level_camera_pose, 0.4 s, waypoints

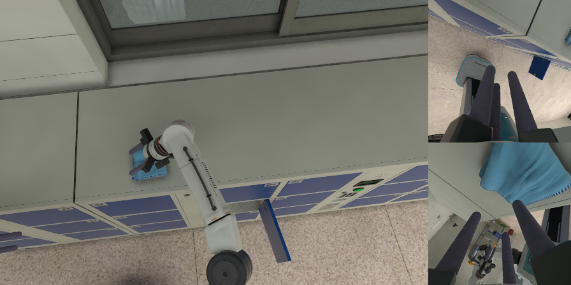R -264 1061 353, -65 75 -9, 75 66 9, 68. L -601 1011 97, 26 94 23, 70 -34 62, 30. Camera 2153, 0 93 37, 100 0 0
R434765338435575491575566509068 L350753274526594523570466562030

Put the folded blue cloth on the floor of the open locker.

R435764344437577492576564509068 L350753274526594523570465562030
